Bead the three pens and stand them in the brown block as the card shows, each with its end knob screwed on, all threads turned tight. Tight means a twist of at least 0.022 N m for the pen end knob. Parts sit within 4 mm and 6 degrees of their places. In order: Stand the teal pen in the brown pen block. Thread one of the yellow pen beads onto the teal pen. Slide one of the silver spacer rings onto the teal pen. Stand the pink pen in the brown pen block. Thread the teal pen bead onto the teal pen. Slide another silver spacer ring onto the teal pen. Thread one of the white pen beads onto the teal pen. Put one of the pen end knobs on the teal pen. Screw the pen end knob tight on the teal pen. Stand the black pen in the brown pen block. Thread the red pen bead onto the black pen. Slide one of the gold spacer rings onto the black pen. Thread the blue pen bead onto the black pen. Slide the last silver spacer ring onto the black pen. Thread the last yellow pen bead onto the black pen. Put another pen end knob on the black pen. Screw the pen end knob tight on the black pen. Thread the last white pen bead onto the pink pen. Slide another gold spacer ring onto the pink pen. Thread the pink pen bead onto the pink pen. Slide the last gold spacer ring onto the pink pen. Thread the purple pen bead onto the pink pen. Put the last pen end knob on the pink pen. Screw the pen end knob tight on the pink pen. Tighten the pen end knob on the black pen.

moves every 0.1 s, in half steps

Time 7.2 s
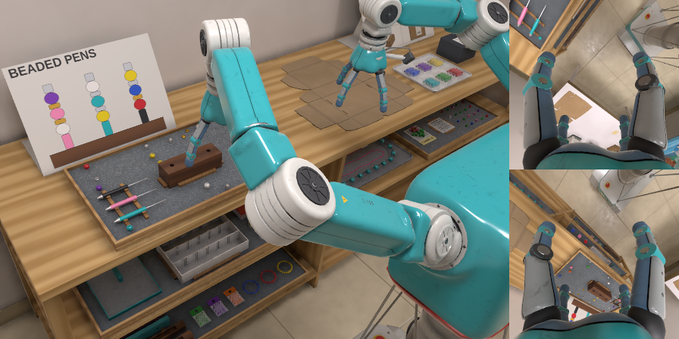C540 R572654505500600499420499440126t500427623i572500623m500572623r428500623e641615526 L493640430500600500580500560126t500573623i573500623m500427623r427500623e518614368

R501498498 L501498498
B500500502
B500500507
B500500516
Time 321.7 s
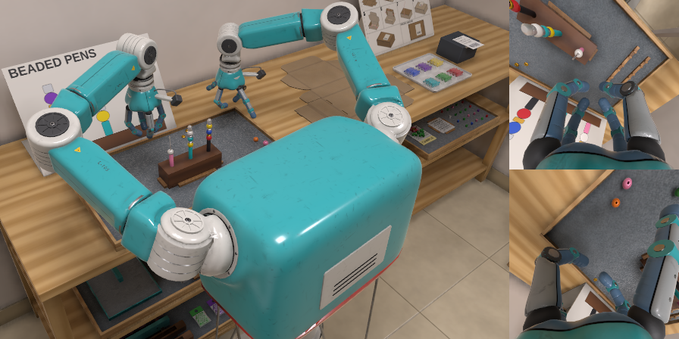C540 R492700559502600507428506431024t500481611i596500609m500518611r406500610e561630546 L441682499500600500551500414025t500519623i518500624m500481624r482500623e416642432

R494508505502536501500e487504498 L460530487499464502500
R495508506503536500500e485504496 L464532488500464500500
R494506505504538501500e484502495 L465534486500464500500
R492506504503538502500e488502496 L465534486500464500500
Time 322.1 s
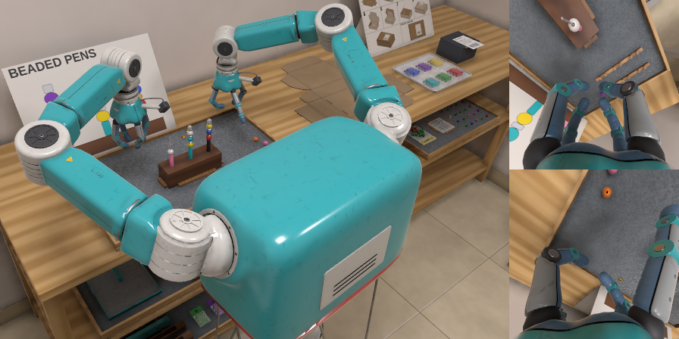C540 R490702561503600508411507454024t500481611i596500609m500518611r406500610e558630545 L432690496500600500572500431025t500519623i518500624m500481624r482500623e412646427

R494506505503536502500e485502496 L468534489500464500500
R494508505503536500500 L470536490500464500500
R492508504503538500500 L468536489500464500500
R494508505504538501500 L468536489500464500500
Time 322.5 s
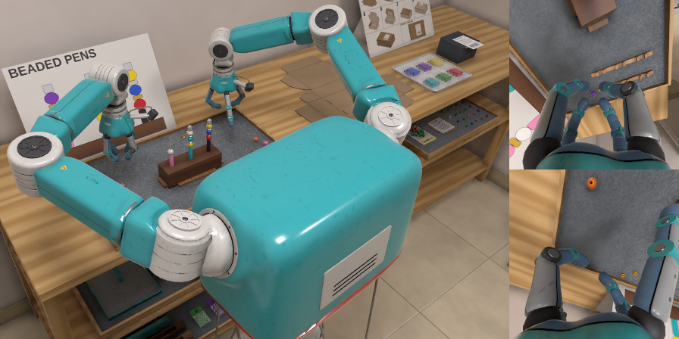C540 R488705562505600509402507482024t500481611i596500609m500518611r406500610e554631544 L425699494500600500588500453025t500519623i518500624m500481624r482500623e409650423

R495508506503536502500 L470536490500464500500
R494508505503536502500 L470536487500464500500
R492508504503538500500 L467538487500464500500
R492506504503538500500e482504491 L467536487500464500500
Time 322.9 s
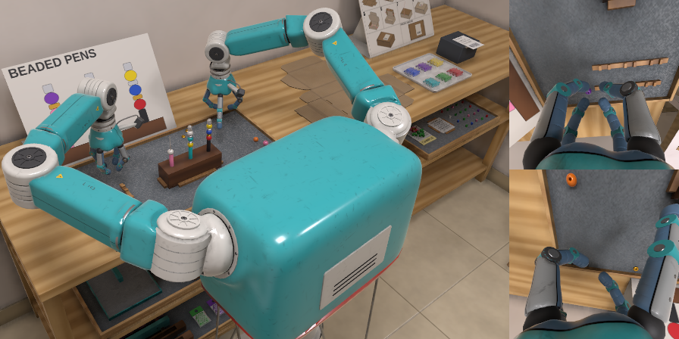C540 R487707563507599509401506510024t500481611i596500609m500518611r406500610e551633543 L417707492500600500598500480025t500519623i518500624m500481624r482500623e407654420

R494506505503536502500e482500491 L467534487500464500500
R494506505503536502500 L467530487500464500500
R494506505504538501500 L470526490500470500500
R495510504503538500500 L478518493500478500500
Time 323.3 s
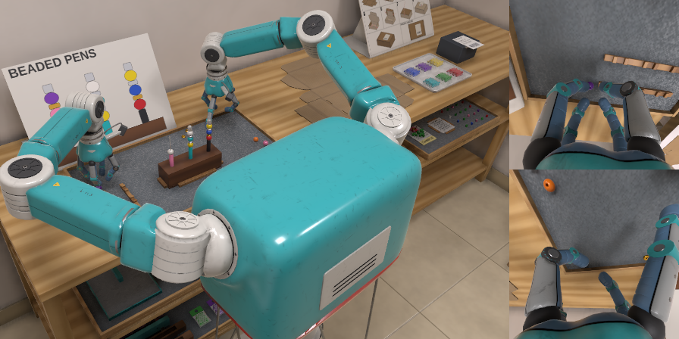C540 R485709565508599509406505535024t500481611i596500609m500518611r406500610e547634542 L411714489500600500600500503025t500519623i518500624m500481624r482500623e405658417

R496508505502536501500 L485512494500484500500
R495508506503536502500 L491506496500490500500
R494508505504536501500
R495508504504538501500
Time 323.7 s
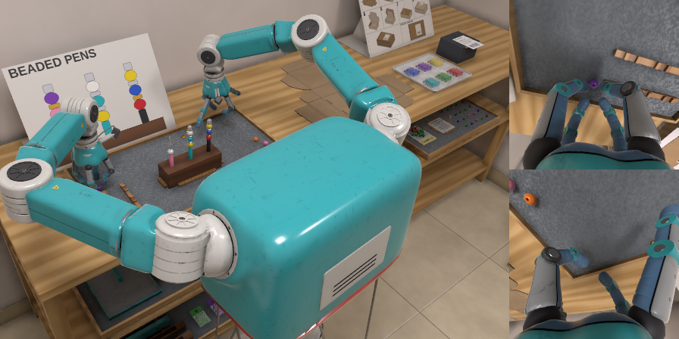C540 R484712566511599508422503563024t500481611i596500609m500518611r406500610e544637541 L407717489501600500599499514025t500519623i518500624m500481624r482500623e405659416

R495508504504538501500
R495508504502536501500e482508491
R495508504502536501500
R495508504504536501500
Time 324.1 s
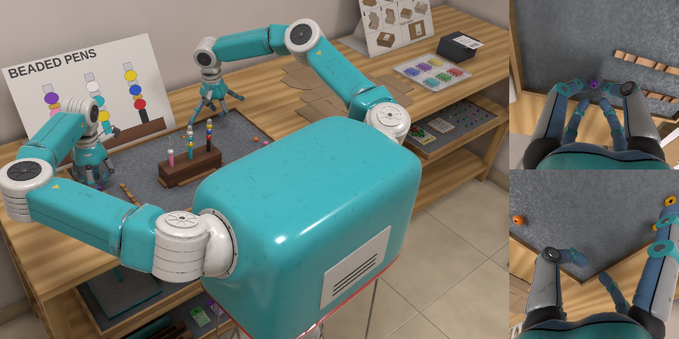C540 R482714567512599506443502582024t500481611i596500609m500518611r406500610e541639539 L407717489501600500599500513025t500519623i518500624m500481624r482500623e405659416

R498508503504532501500
R499506502502524501500
R500502500502516501500
R501500498500508500500
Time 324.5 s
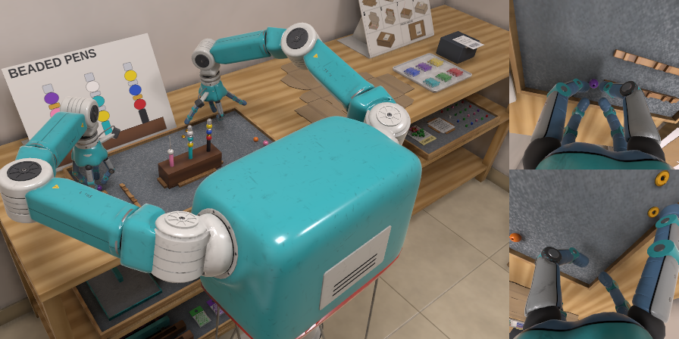C540 R482716568513599506460500592024t500481611i596500609m500518611r406500610e539641539 L408717489501600500599500513025t500519623i518500624m500481624r482500623e405659416

R501498498500504500500
hold
hold
hold
hold
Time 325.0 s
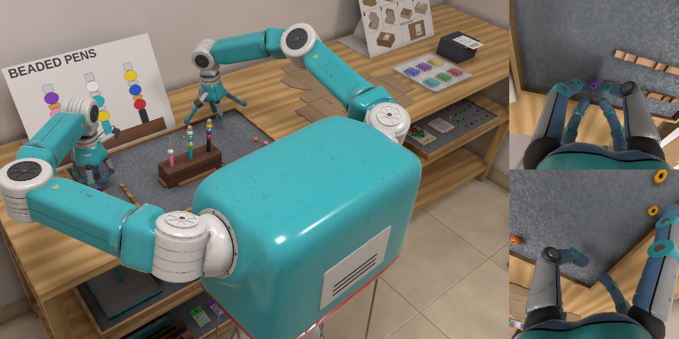C540 R482716568513599505462500592024t500481611i596500609m500518611r406500610e539641539 L408717489501600500599499513025t500519623i518500624m500481624r482500623e405659416

R499510502
R499524504
R500528503
R500522500
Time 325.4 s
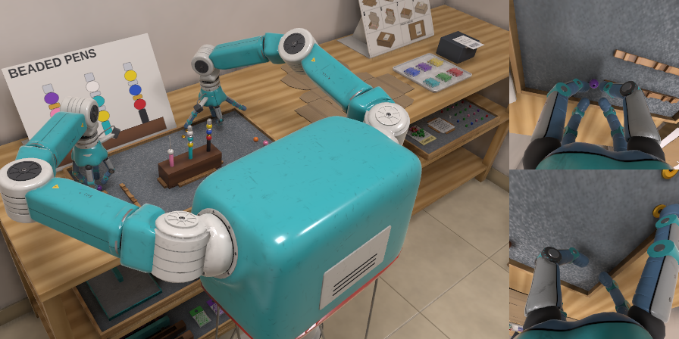C540 R481722569513599505462500592024t500481611i596500609m500518611r406500610e538645539 L407717489501600500599499513025t500519623i518500624m500481624r482500623e405659416

R501514498
R501508498
hold
R501500498500498500500
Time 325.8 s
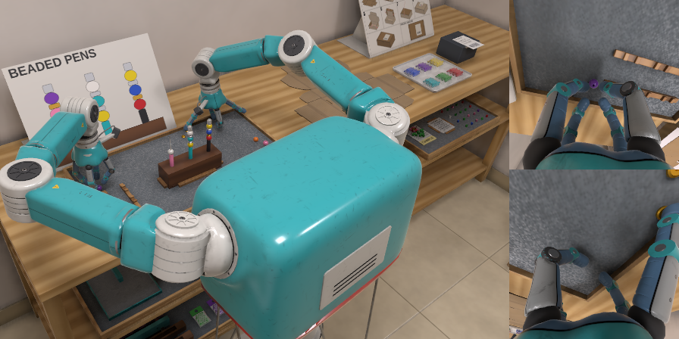C540 R481723569513599505461500592024t500481611i597500608m500518611r406500610e538646539 L408717489500600500599500513025t500519623i518500624m500481624r482500623e405659416

hold
Ri499500501
hold
R506498499
R511498498i498500502
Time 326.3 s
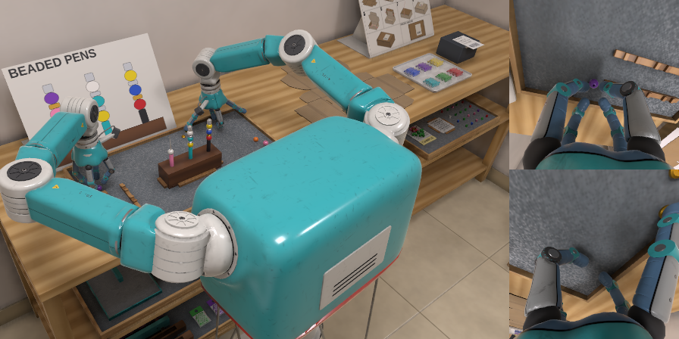C540 R482724569512599505461500592024t500481611i598500607m500518611r406500610e538646539 L407717489501600500599499513025t500519623i518500624m500481624r482500623e405659416

R512498497501502498500
R512496497i497500503
Ri497500503
hold
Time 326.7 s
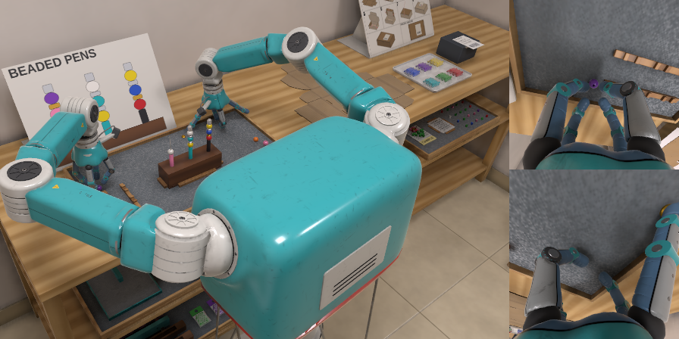C540 R484723568513599505462500592024t500481611i598500607m500518611r406500610e540644540 L408717489501600500599500513025t500519623i518500624m500481624r482500623e405659416

Ri498500501
hold
R501496498500500500500
R501492498i499500501
R501486498501498498500i499500501
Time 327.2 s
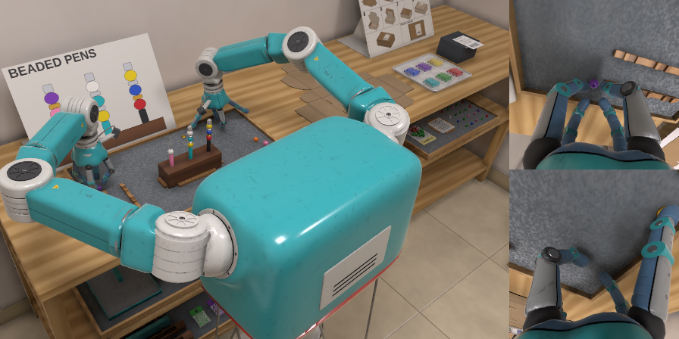C540 R483723568512599505462500592024t500481611i595500610m500518611r406500610e540644540 L408717489501600500599500513025t500519623i518500624m500481624r482500623e405659416

R497474498501492498500
R494468495498484499500i502500498
R489476494497474500500i503500497
R485486494497466500500
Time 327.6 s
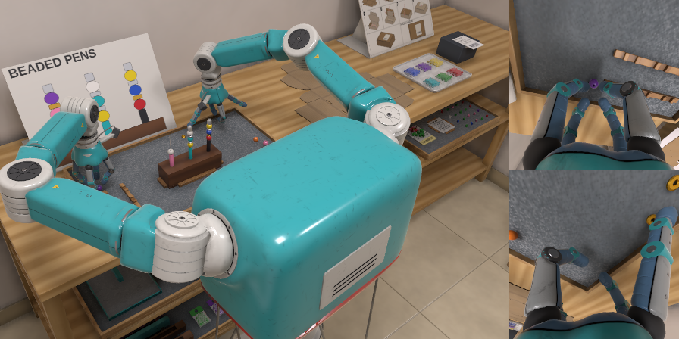C540 R482718568513599506454501589024t500481611i594500611m500518611r406500610e540642540 L408717489501600500599500513025t500519623i518500624m500481624r482500623e405659416

R483492492497464500500
R484492491496464502500
R484492491496464502500
R483494492497464500500
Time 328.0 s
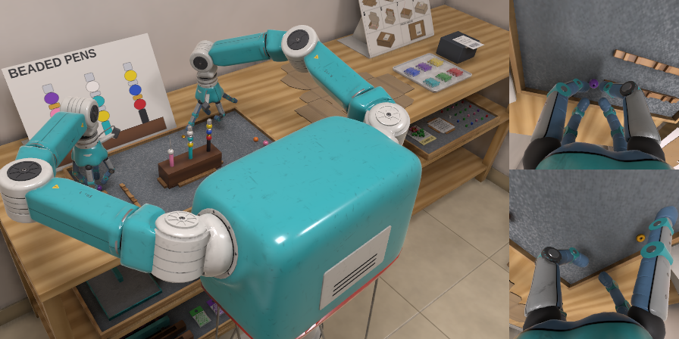C540 R478717566509599506429502570024t500481611i594500611m500518611r406500610e539643539 L408717489501600500599500513025t500519623i518500624m500481624r482500623e405659416

R482494491497462500500e486504492
R482494491496462502500e489500492
R484494491496464502500
R484496491497464500500 L501496498
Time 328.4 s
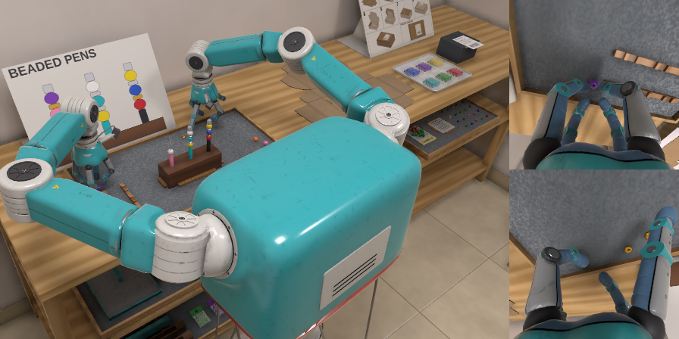C540 R474716564507600506412503547024t500481611i594500611m500518611r406500610e537644538 L408717489501600500599499513025t500519623i518500624m500481624r482500623e405659416

R483496492497464500500
R483496492497464500500
R483496492496464502500
R483496492496464502500
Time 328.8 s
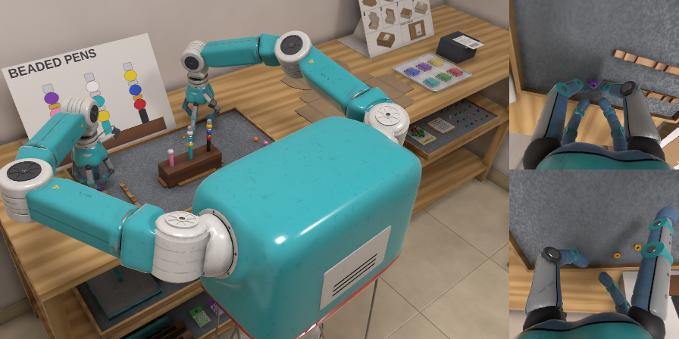C540 R470716563505600505402503521024t500481611i594500611m500518611r406500610e535646537 L407717489501600500599500513025t500519623i518500624m500481624r482500623e405659416

R482498491497464500500
R483498492497464500500
R484498491496464502500
R484500491496464502500
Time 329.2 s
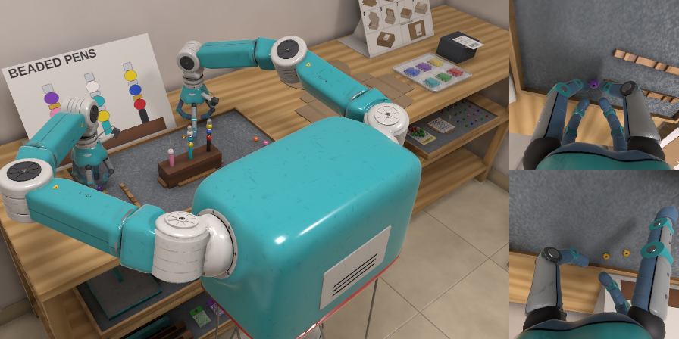C540 R466716561503600504400503493024t500481611i594500611m500518611r406500610e532649535 L407717489501600500599500513025t500519623i518500624m500481624r482500623e405659416

R483500492497464500500
R483502492497464500500
R483502492497464500500
R486504495497464500500e482512481
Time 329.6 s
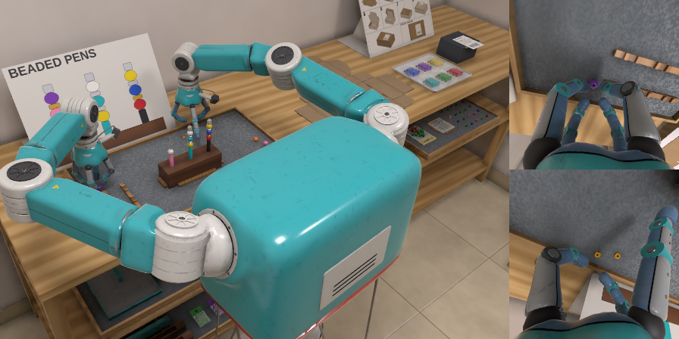C540 R462717560501600502406502466024t500481611i594500611m500518611r406500610e528653532 L407717489501600500599500513025t500519623i518500624m500481624r482500623e405659416

R491506496496472502500
R495504496499480502500
R500502497500488500500
R500500497500494500500
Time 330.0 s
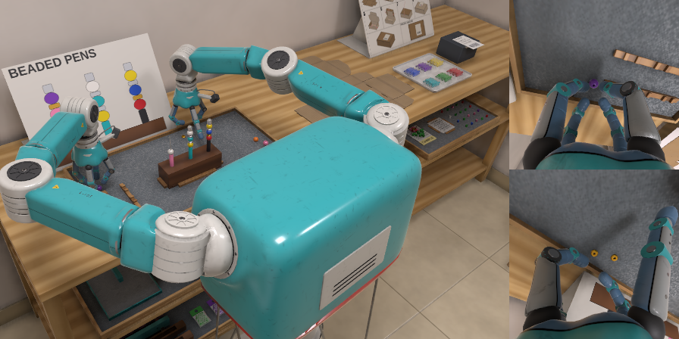C540 R461719559501600501413501451024t500481611i594500611m500518611r406500610e526654530 L407717489501600500599500513025t500519623i518500624m500481624r482500623e405659416

hold
hold
hold
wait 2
R507510498
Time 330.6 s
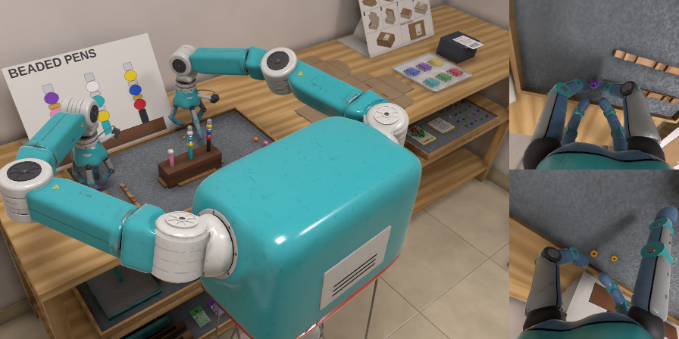C540 R461719559501600500413501450024t500481611i594500611m500518611r406500610e526655530 L407717489501600500599499513025t500519623i518500624m500481624r482500623e405659416

R510522497499498502500
R508528499
R504524498
R502520497
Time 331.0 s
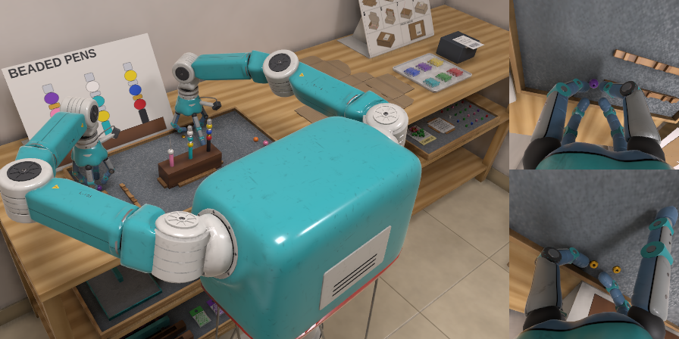C540 R462726559500600500414500449024t500481611i594500611m500518611r406500610e528657532 L407717489501600500599499513025t500519623i518500624m500481624r482500623e405659416

R502512497
hold
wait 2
R502498501
hold
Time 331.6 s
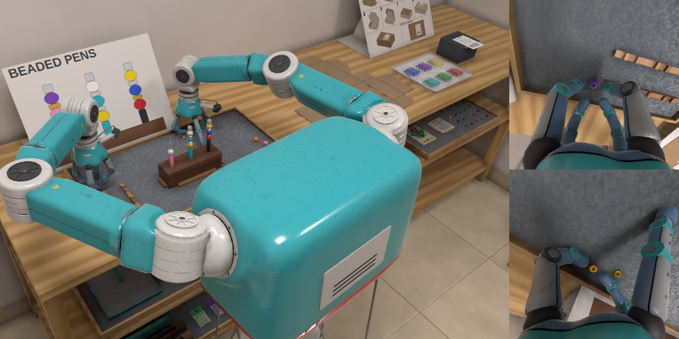C540 R462727559500600500414500449024t500481611i594500611m500518611r406500610e528658532 L407717489501600500599500513025t500519623i518500624m500481624r482500623e405659416

R501500498
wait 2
Rt500504500m500496500
Rt500505500
Rm500496500
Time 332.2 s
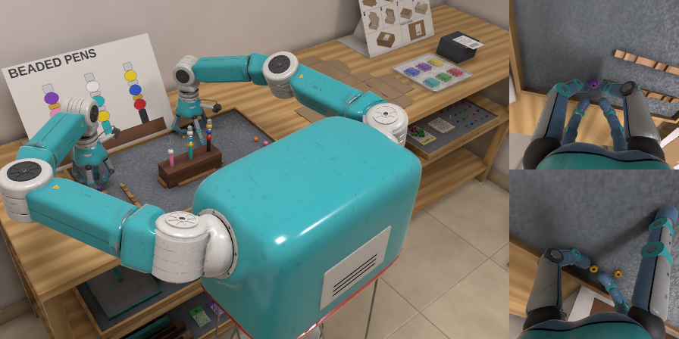C540 R462727559500600500414500449017t500485611i594500611m500515611r406500610e528658532 L407717489501600500599500513025t500519623i518500624m500481624r482500623e405659416

Rt500504500m500496500
Rt500504501m500496501
Rm500496501
Rt500504501m500496501
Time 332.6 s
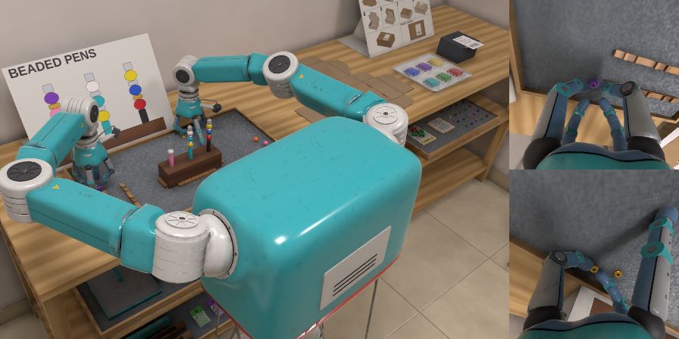C540 R462727559500600500414500449009t500489611i594500611m500511611r405500610e528658532 L408717489501600500599500513025t500519623i518500624m500481624r482500623e405659416

Rt500499500m500499500
Rt500502498i502500499m500497497r499500499
Ri499500501m500496497r502500502
R501496498t500503498i497500502r503500503
R501482498i496500503r504500503
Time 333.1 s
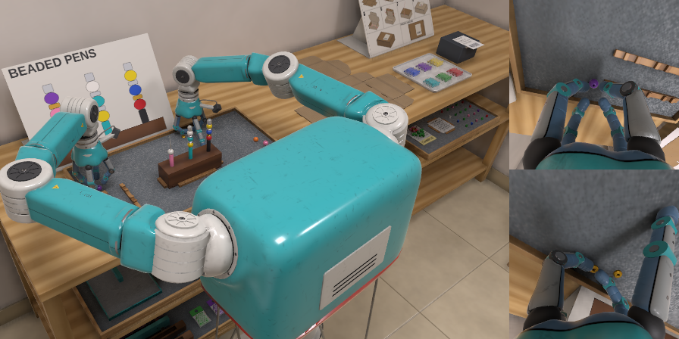C540 R462727559500600500414500449008t500489610i593500611m500511610r407500611e528658532 L407717489501600500599499513025t500519623i518500624m500481624r482500623e405659416

R504464498i496500503
R515436496i495500504r503500502
R529412492i494500504r504500503e541426529
R537400488e546416525
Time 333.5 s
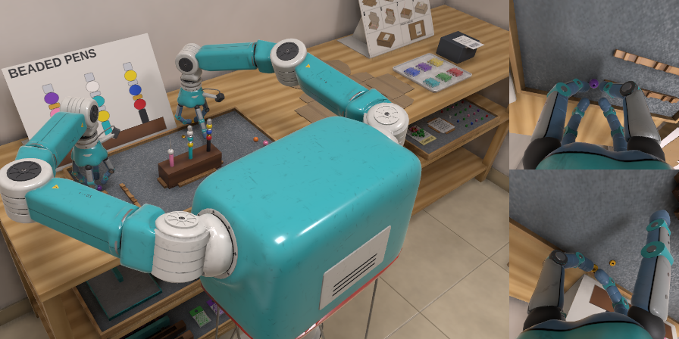C540 R465715558500600500414500449008t500490610i588500615m500511610r411500614e533648536 L407717489501600500599499513025t500519623i518500624m500481624r482500623e405659416

R536398482500502500500i498500501r504500503
R535400474498508499500i498500501r502500501
R529398464498512499500
R520406447500518500500e527434490
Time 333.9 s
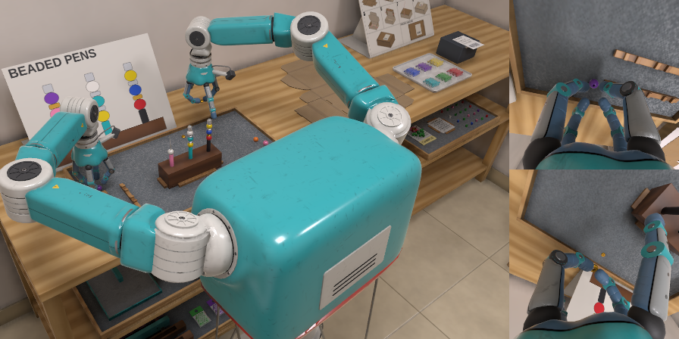C540 R472693553500600500411500454008t500490610i584500617m500511610r415500617e543632539 L407717489501600500599499513025t500519623i518500624m500481624r482500623e405659416

R506416432500524500500t500502499i498500501r502500501
R488438416500526500500
R474462405500526500500
R465482401500524500500e462478461
